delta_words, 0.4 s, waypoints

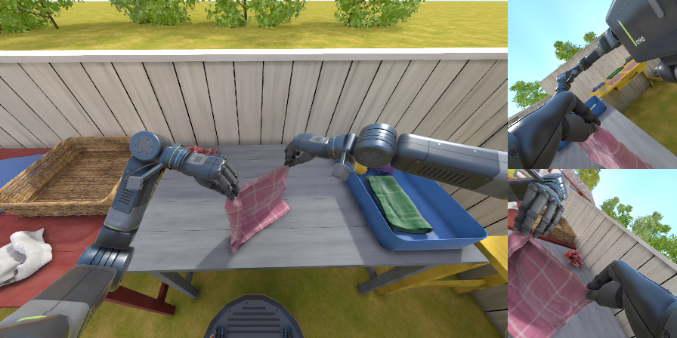R 112 360 380, -29 93 24, -71 -37 59, 0, tips 15 45 125, 23 52 126, 6 50 127, -13 47 122, -28 49 109. L -61 359 261, 53 84 -14, -81 55 21, 0, tips 12 -46 123, 22 -49 125, 6 -53 129, -12 -47 122, -27 -49 110. Base. Head 0 43. Camera 1383, 0 71 70, 100 0 0

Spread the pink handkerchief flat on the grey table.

R left 1 down 4 away 3 tipaway 0t504537480i496476489m499486492r500500500l500500500 L left 2 down 4 away 3 tipaway 0t508468482i497520491m499516491r500500500l500500500 B500500500
